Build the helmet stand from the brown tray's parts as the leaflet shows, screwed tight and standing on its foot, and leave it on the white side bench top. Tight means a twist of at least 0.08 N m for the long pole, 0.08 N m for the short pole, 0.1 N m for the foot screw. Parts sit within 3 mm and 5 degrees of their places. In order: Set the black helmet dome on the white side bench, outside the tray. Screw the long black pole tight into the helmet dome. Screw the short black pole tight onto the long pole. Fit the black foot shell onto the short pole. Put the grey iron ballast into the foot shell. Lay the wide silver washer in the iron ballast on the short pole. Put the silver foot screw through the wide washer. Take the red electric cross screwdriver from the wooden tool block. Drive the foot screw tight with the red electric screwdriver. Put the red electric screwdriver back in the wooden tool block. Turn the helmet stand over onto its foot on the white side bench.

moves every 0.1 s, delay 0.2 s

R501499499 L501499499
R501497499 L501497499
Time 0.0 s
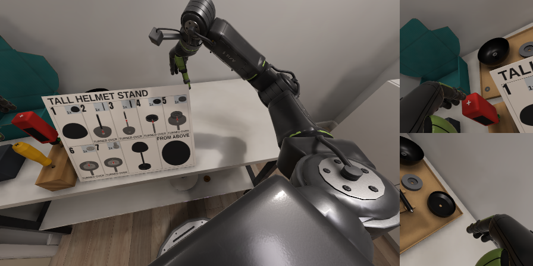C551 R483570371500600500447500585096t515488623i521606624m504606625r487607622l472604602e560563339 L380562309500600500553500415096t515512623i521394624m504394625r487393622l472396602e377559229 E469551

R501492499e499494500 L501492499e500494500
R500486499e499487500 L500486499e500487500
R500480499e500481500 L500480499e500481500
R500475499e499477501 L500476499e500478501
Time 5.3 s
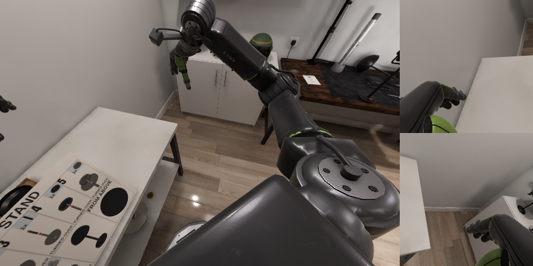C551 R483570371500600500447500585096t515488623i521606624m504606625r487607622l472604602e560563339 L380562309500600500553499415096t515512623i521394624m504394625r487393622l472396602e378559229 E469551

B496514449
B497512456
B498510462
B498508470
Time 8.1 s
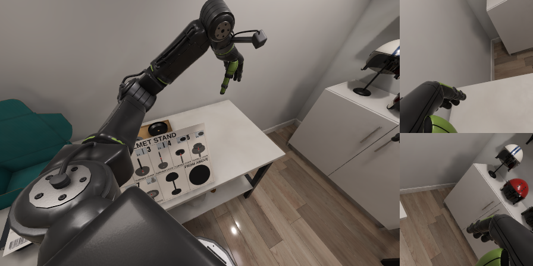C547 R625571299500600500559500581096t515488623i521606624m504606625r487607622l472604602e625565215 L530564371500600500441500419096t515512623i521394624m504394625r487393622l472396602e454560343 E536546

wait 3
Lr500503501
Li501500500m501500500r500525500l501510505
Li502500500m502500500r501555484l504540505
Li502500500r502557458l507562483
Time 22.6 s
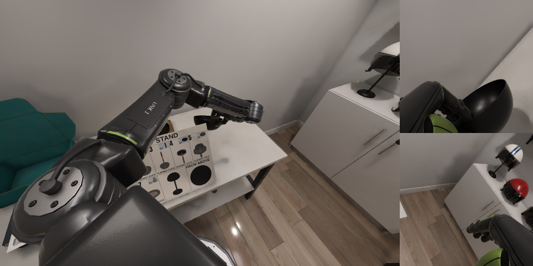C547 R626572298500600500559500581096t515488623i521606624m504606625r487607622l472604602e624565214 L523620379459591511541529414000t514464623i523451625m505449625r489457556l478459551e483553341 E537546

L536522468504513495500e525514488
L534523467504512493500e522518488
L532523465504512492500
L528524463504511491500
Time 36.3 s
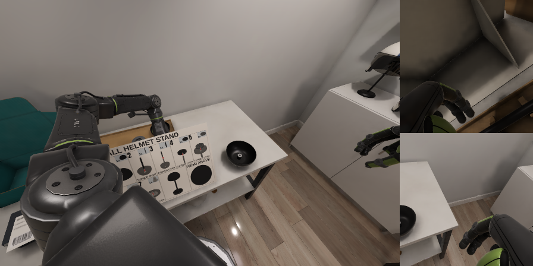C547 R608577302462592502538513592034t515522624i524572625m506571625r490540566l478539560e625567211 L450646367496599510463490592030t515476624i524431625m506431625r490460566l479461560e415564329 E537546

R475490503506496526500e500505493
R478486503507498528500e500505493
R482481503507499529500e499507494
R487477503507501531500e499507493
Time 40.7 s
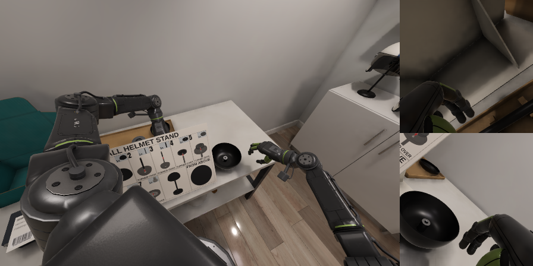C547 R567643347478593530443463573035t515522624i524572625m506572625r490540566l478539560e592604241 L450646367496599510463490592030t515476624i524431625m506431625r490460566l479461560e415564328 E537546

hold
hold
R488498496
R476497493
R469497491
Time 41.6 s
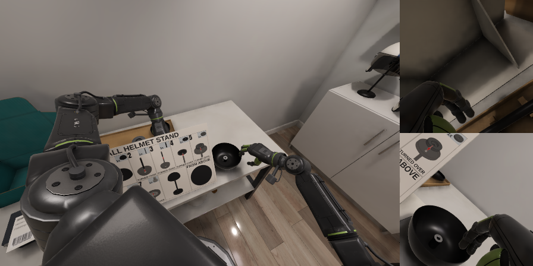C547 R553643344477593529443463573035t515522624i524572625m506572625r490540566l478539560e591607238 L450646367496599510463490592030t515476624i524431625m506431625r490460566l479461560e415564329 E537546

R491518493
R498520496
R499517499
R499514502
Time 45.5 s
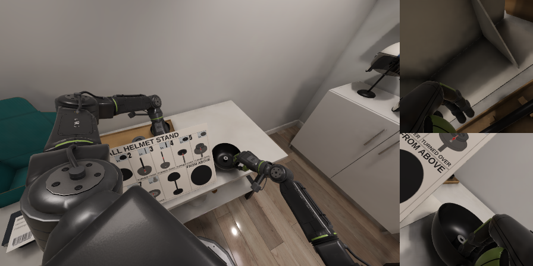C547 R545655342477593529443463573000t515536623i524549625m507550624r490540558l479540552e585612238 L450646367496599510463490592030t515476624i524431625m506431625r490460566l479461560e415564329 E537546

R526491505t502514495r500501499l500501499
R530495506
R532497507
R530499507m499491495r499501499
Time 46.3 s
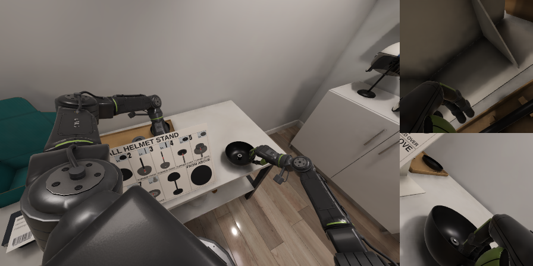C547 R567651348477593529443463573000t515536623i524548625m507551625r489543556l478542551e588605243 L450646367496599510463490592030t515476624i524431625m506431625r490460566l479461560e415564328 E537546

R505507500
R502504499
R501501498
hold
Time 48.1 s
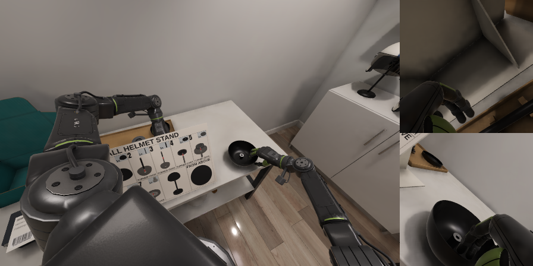C547 R569655349477593529443463573018t515530625i524563625m507564625r490541563l478540556e586604246 L450646367496599510463490592030t515476624i524431625m506431625r490460566l479461560e415564328 E537546

Rt500506500i500495500m500494500
hold
Rt500506500i500495500m500494500
Rt500500499i499494500m500494500r500499501
Rt500499500i500495500m500494500
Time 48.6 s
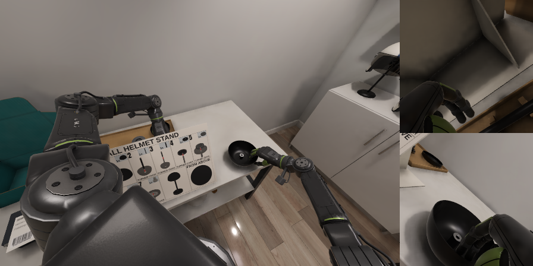C547 R569655349477593529443463573010t515534625i524559626m507559626r490541565l479539559e586604246 L450646367496599510463490592030t515476624i524431625m506431625r490460566l479461560e415564328 E537546

Rt500499500i500494500m500495500
Rt501505499i500499499m500498498r500500499
Rt501511497i499497498m499497497r500500497l500501498
Rt501513496i498497498m499495497l501500497
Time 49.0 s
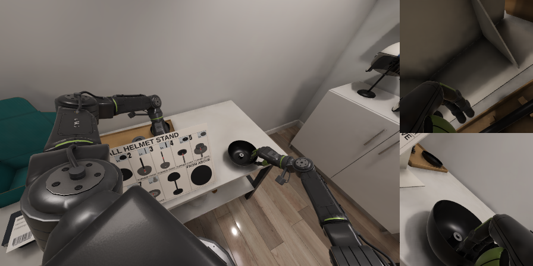C547 R569655349477593529443463573004t515534625i524553626m507553626r490540566l479539559e586604246 L450646367496599510463490592030t515476624i524431625m506431625r490460566l479461560e415564328 E537546

Rm499494497r500500497l501500497
Ri499496499m499492497r500500497l501500498
Rm499492496r500500497l500500498
Rt502511496r500500497l500500498
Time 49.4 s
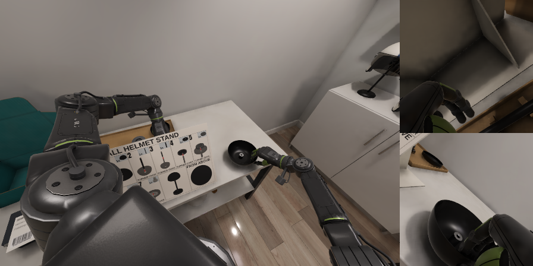C547 R569655349477593529443463573000t515538624i523551624m506553625r490540563l479539557e586604246 L450646367496599510463490592030t515476624i524431625m506431625r490460566l479461560e415564328 E537546

Rt502513496i499496498m500492496r500500497l500500498
R500497499r500501497l500501498
Rl500501498
Rr500501498
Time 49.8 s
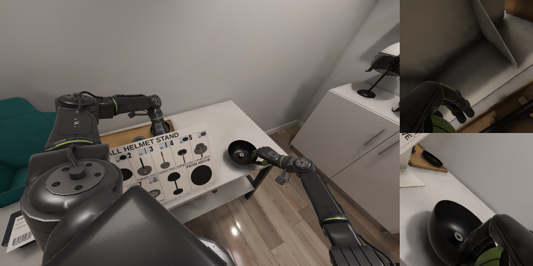C547 R569655349477593529443463573000t514538624i523550625m506553625r490540560l479539554e586604246 L450646367496599510463490592030t515476624i524431625m506431625r490460566l479461560e415564328 E537546

hold
Rt501512496r500501499l500501499
L501504499500501500500t500497500i500502500m500501500
L501513499t501492499i500504499m500503499r500500498l500499498
Rr499501499 L501519499500501500500t500497500i500502500m500501500r501500500l500499500
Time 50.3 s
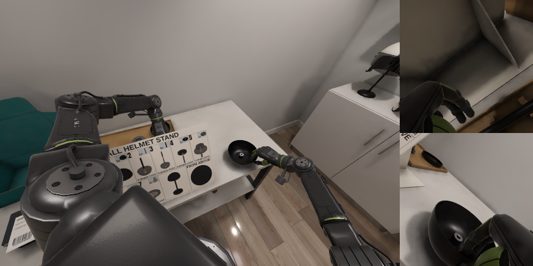C547 R569655349477593529443463573000t515538624i523551624m507553625r490541557l478541552e586604246 L450646367496599510463490592030t515476624i524431625m506431625r490460566l479461560e415564328 E537546

L501520500501501500500t500502500i500499500r500500501
L501518500r500500501
L500514500500501500500i500499500
L500512500
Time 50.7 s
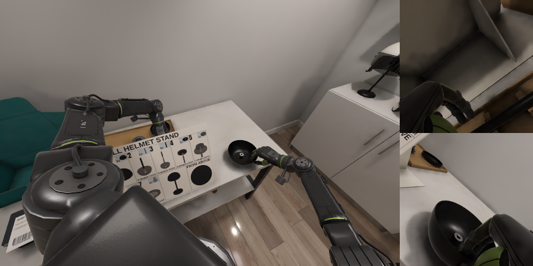C547 R569655349477593529443463573000t515538624i523551624m507553625r490542556l478541551e586604246 L451654367496599510464490593024t515472624i524433625m506433625r490460566l478461559e418567330 E537546

L500512500
L500509499
hold
hold
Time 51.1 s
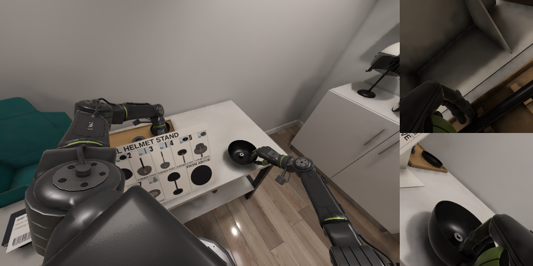C547 R569655349477593529443463573000t515538624i523551624m507553625r490542556l478541551e586604246 L451660368497600509465490593027t515475624i524432625m506432625r490460566l478460559e422571331 E537546

Lt500496500i500504500m500504500
L500499499
Lt500496500i500505500m500504500
Lt500497500i500505500m500504500
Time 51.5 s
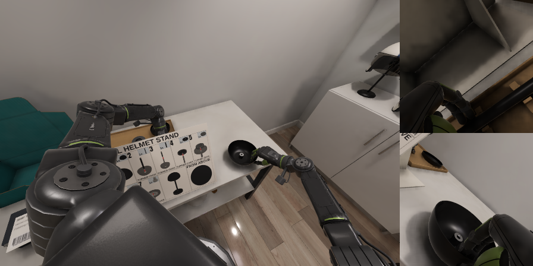C547 R569655349477593529443463573000t515538624i523551624m507553625r490542556l478541551e586604246 L451662368497600509465490593023t515473624i524434625m506434625r490460566l478460559e422571331 E537546

Lt500497500i500505500m500504500
Lt500497500i500505500m500504500
Lt500497500i500505500m500504500
Lt500501500i500500499m500504500
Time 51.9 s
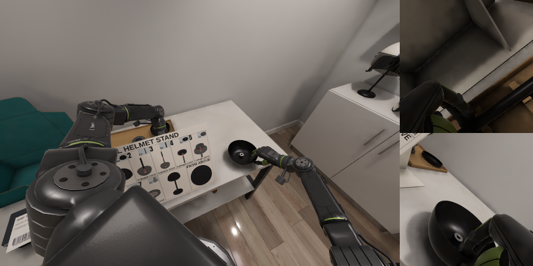C547 R569655349477593529443463573000t515538624i523551624m507553625r490542556l478541551e586604246 L451662368496599509465490593014t515469624i524440626m506440625r490460566l478460559e422571331 E537546

Lt500498500i499502499m500501500
Lt500492498i499505499m500502499r500500498l501500499
Lt501486496i499508498m500504497r500500497l501500497
Lt501486496m500506497r500500497
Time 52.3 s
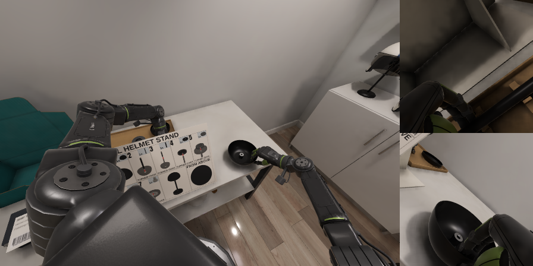C547 R569655349477593529443463573000t515538624i523551624m507553625r490542556l478541551e586604246 L451662368496599509465490593013t515469624i524441625m506441626r490460566l478460559e422571331 E537546

Lt501486496i498509497m500507497r500500497l501500497
Lr500500497
Lr500500497l500500498
Lr500500497l500500498
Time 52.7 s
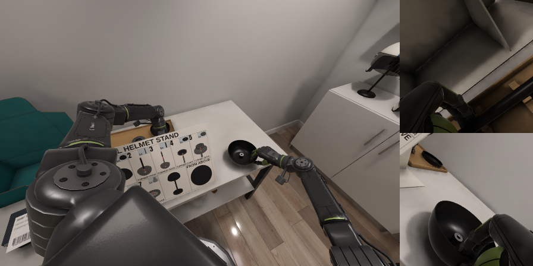C547 R569655349477593529443463573000t515538624i523551624m507553625r490542556l478541551e586604246 L451662368496599509465490593011t515467624i524442626m507442625r490460562l479460556e422571331 E537546

hold
L500497499r500499497l500499498
L500489499
L500480499e495489500
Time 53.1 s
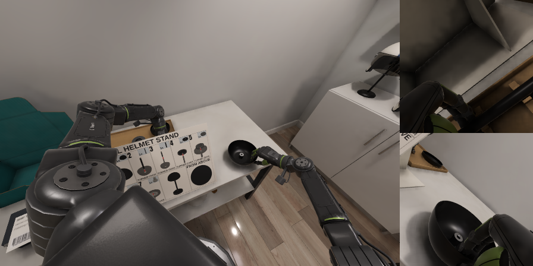C547 R569655349477593529443463573000t515538624i523551624m507553625r490542556l478541551e586604246 L451662368496599509465490593011t515467624i523442626m507442625r490460559l479460554e422571331 E537546

L500471499r499499499l500499499
L503466500501499500500
L511465509505498500500
L520468520509497501500r500498499l500500499
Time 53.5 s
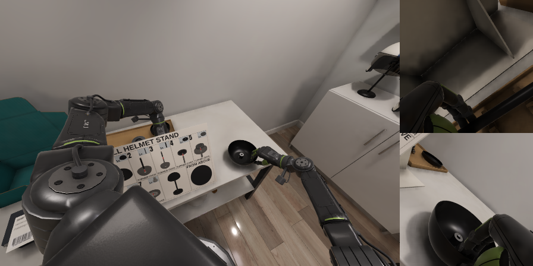C547 R569655349477593529443463573000t515538624i523551624m507553625r490542556l478541551e586604246 L451653368497599510465490593011t515467624i523442626m507442625r490459557l478459552e419567330 E537546

L529472529512496501500
L533476532514495501500
L534477534515495500500
R500498498t500512496i499495498r500501500 L534477533515495500500e519493511
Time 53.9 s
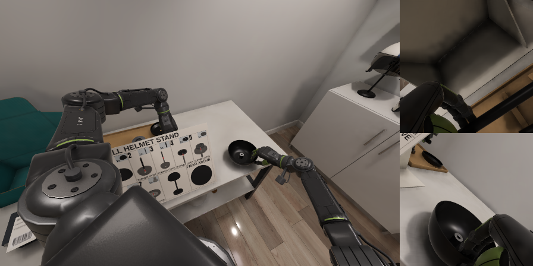C547 R569655349477593529443463573000t515538624i523551624m507553625r490542556l478541551e587604246 L460640379495597524460476589010t515467624i523442626m507442625r490457556l478459551e419563331 E537546

L534476531515494500500
L535474529515494500500
L538472527515493500500
L539471525515492500500
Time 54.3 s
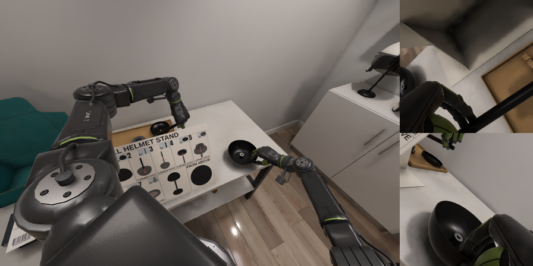C547 R569655349477593529443463573000t514538624i523551624m507553625r490543556l478541551e586604245 L474631394492590543453458578010t515467624i523442626m507442625r490457556l478459551e426560335 E537546

L539471522514492499500
L541470519514492498500
L543470516514491498500e528490509
L544471512513491499500e531489508
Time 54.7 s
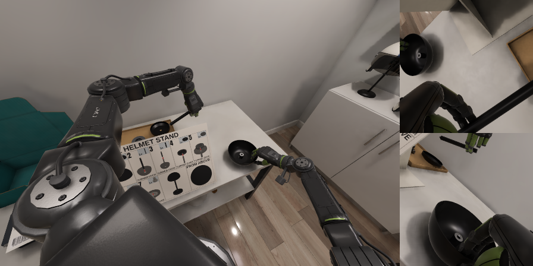C547 R569655349477593529443463573000t514538624i523551624m507553625r490543556l478541551e586604245 L491619406486579560445444562010t515467624i523442626m507442625r490457556l478459551e435558339 E537546

L546472508513490499500e532488507
L548473503513489499500
L549474497513489499500
L550477492513489498500
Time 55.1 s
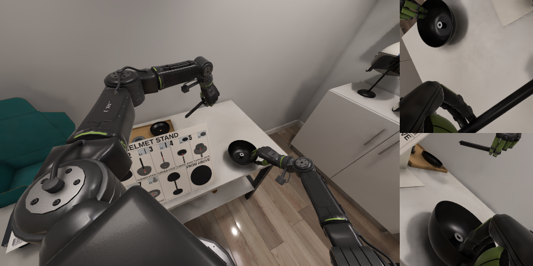C547 R569655349477593529443463573000t514538624i523551624m507553625r490543556l478541551e586604245 L509607412478567571436435541010t515467624i523442626m507442625r490457556l478459551e447553342 E537546

L550481487513490498500
L550484482514490498500
L549487477515490498500
L548491472515490497500e542494493
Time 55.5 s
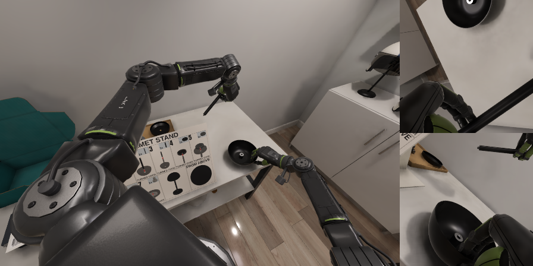C547 R569655349477593529443463573000t514538624i523551624m507553625r490543556l478541551e586604245 L530598409467553578430431518010t515467624i523442626m507442625r490457556l478459551e463550343 E537546

L545496467516491496500
L542499465516493494500
L537504464516495492500
L531507464515497490500
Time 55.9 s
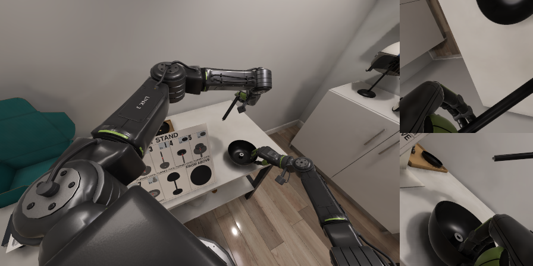C547 R569655349477593529443463573000t514538624i523551624m507553625r490543556l478541551e586604245 L550594397458536583426434491010t516467624i523442626m507442625r490457556l478459551e479548341 E537546

L526510464514499489500
L521512465514501488500
L515515468512503487500e511514495
Re500498502 L509516472510505486500
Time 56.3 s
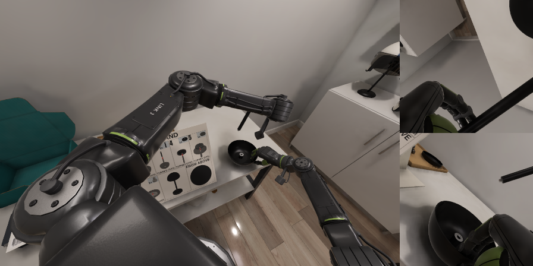C547 R569655349477593529443463573000t514538624i523551624m507553625r490543556l478541551e586604245 L563598383459524588417449475010t515467624i523442626m507442625r490457556l478459551e490552338 E537546

L502516475509507486500
L495518477509508486500
Rm499493497 L489514479509509487500
L485513480508511488500e479513506
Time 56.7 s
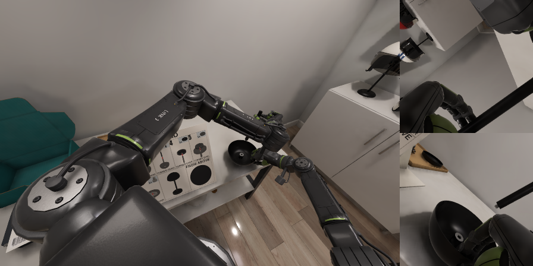C547 R569655349477593529443463573000t514538624i523551624m507553625r490543556l478541551e586604245 L567604372471517594407471477010t515467624i523442626m507442625r490457556l478459551e491559337 E537546

L480510481508513489500e475509507
L476507482508513490500e472507507
L474508483508513492500e471508506
L477510485507512493500e477509503
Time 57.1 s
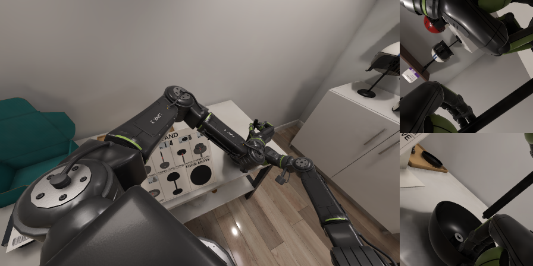C547 R569655349477593529443463573000t514538624i523551624m506553626r490543556l478541551e586604246 L561609364490509599401491491010t515467624i523442626m507442625r490457556l478459551e482564340 E537546

L484515489504508495500
L493518494502504498500i499508498
L498521498
L500518499501500500500
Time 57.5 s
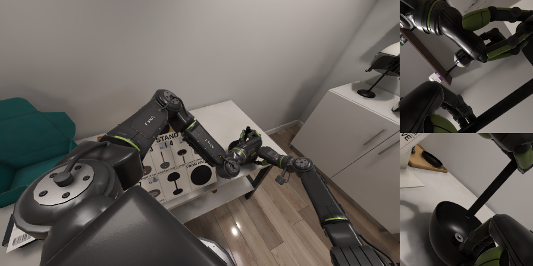C547 R569655349477593529443463573000t514538624i523551624m506552626r490543556l478541551e586604246 L554615359505501600400500505010t515467624i523442626m507442625r490457556l478459551e473568341 E537546

L500511499
hold
hold
hold
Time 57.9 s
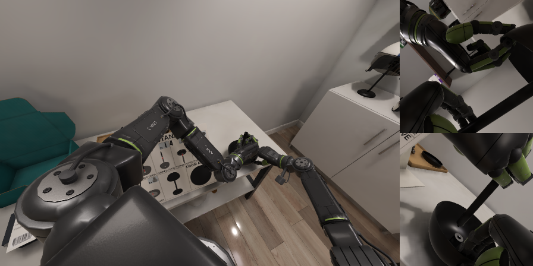C547 R569655349477593529443463573000t514538624i523551624m506553626r490543556l478541551e586604246 L553622359506500600400500506010t515467624i524442626m507442625r490457556l478459551e473574340 E537546

hold
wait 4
L503500501499500500500
L506502503498500500500
L507503503498500500500
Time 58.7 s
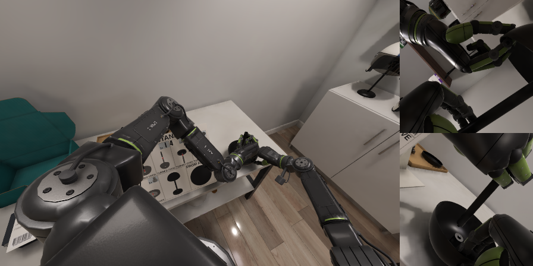C547 R569655349477593529443463573000t514538624i523551624m506553626r490543556l478541551e586604246 L553622359506500600400500506010t515467624i524442626m507442625r490457556l478459551e473574340 E537546

L507503503498500500500
L507503503498500500500e507499499
L507503503497500501500
hold
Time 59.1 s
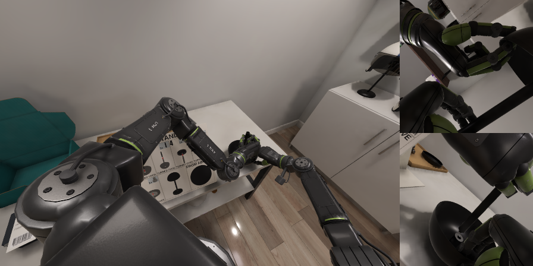C547 R569655349477593529443463573000t514538624i523551624m506553626r490543556l478541551e586604246 L556624361506504600400500506010t515467624i524442626m507442625r490457556l478459551e474574340 E537546

hold
hold
hold
hold
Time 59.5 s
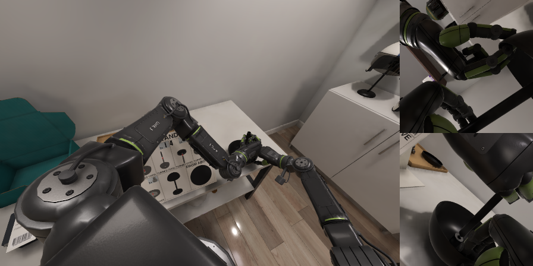C547 R569655349477593529443463573000t514538624i523551624m506553626r490543556l478541551e586604246 L558625362506506600400500506010t515467624i524442626m507442625r490457556l478459551e476574339 E537546

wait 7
L500499497
L501500497
hold
L500500500
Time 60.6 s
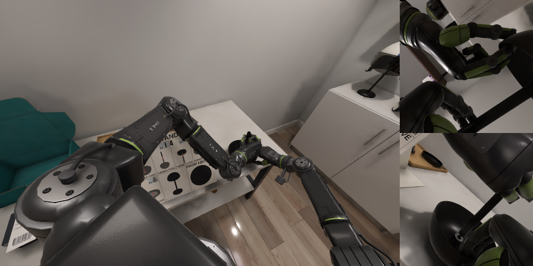C547 R569655349477593529443463573000t514538624i523551624m506553626r490543556l478541551e586604246 L558625362506506600400500506010t515467624i524442626m507442625r490457556l478459551e476574339 E537546

L499500500
Rt500511496i499494497m500494497 L499500500
L499500500
L500501499t502486495i499508497m499505498
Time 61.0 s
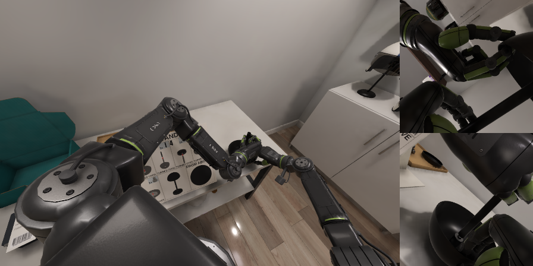C547 R569655349477593529443463573000t514538624i523551624m506553626r490543556l478541551e586604246 L558625362506506600400500506010t515467624i524442626m507442625r490457556l478459551e476574339 E537546

L500501498
L500501498
hold
hold
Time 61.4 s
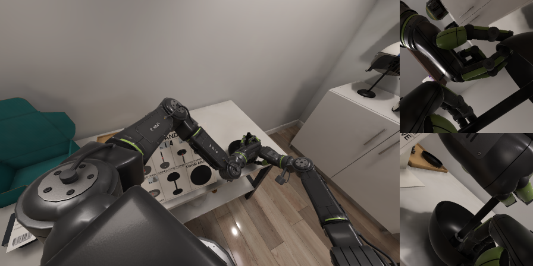C547 R569655349477593529443463573000t514538624i523550624m507552626r490543556l478541551e586604246 L558626362506506600400500506010t515468624i524442626m506442625r490457556l478459551e476575339 E537546

L500500498500500500500t502489497i499505498m500504499
Lt501496499i500502499m500501499
Lt500501500i500499500m500499500
Lt500503500i500497500m500497500
L499500499t500505500i500495500m500495500
Lt500507500i499490500m500492500r500502504l500501504
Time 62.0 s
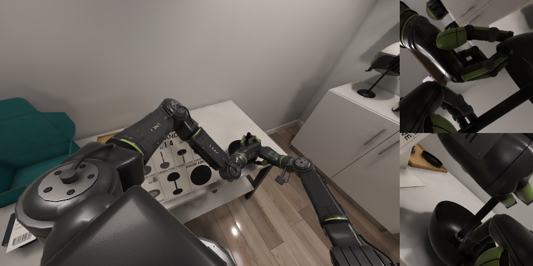C547 R569655349477593529443463573000t514538624i523550624m507552626r490543556l478541551e586604246 L558626362506506600400500506014t515469624i525441626m506441625r490457556l478459551e476575339 E537546

Lt500504500i499493500m500494500r500501504l500501503
Lt501500500r500502507l501502506
L500498499t500502500i500496499m500495500l501500503
L501496499494498500500t500503500r500500503l500500503
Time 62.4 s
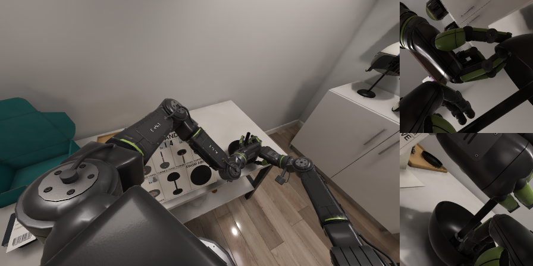C547 R569655349477593529443463573000t514538624i523550624m507552626r490543556l478541551e586604246 L558627362506506600400500506028t515475624i524432626m506433625r490458560l478460554e476575339 E537546

L501493499488495500500r500500502l500500502
L501492499485494500500r500500502
L501492500484494500500
L501492500483494500500r500500501l501500501e497487504
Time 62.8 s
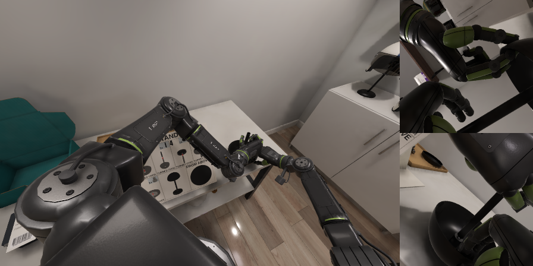C547 R569655349477593529443463573000t514538624i523550624m507552626r490543556l478541551e586604246 L558626362501517599400500501034t515477624i524429625m506429625r490459564l478460558e475574339 E537546

L500492500483494499500e499487503
L501493500483495498500
L500494500483496498500
L499496500483497498500
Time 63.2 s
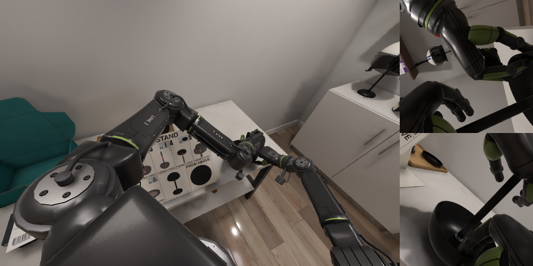C547 R569655349477593529443463573000t514538624i523550624m507552626r490543556l478541551e586604246 L558624362493541591400501492034t515478624i524429625m506429625r490459566l479461559e474569341 E537546

L500496501483497497500
L500496502483497496500
L500496501483497497500
L500496501483497497500
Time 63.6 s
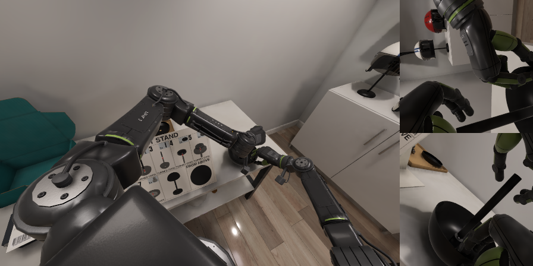C547 R569655349477593529443463573000t514538624i523550624m507552626r490543556l478541551e586604246 L558624362491563577401502487034t515478624i524429625m506429625r490459566l479460559e470565342 E537546

L500497501483497497500
Rt501511496 L499497502483497497500
L499496502483497496500
L499497501482497496500e495493501
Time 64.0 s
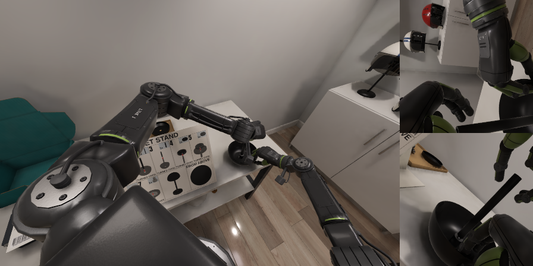C547 R569655349477593529443463573000t514538624i523550624m507552626r490543556l478541551e586604246 L558624362492581559402503483034t515478624i524429625m506429625r490459566l479460559e466563343 E537546

L499498502482497497500
L500497502483497497500
L500497502483497497500
L500498502483497497500
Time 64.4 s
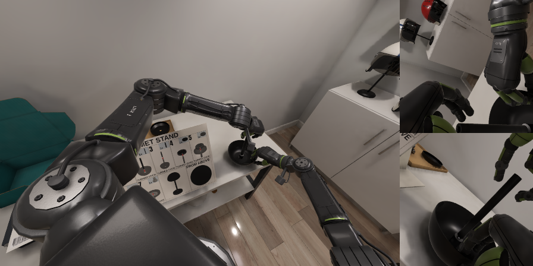C547 R569655349477593529443463573000t514538624i523550624m507552626r490543556l478541551e586604246 L558624363494593535403502478034t515478624i524429625m506429625r490459566l479460559e463560343 E537546

L499498502483497496500
L499498501484497497500
L499499501486497497500
L501498500492498498500
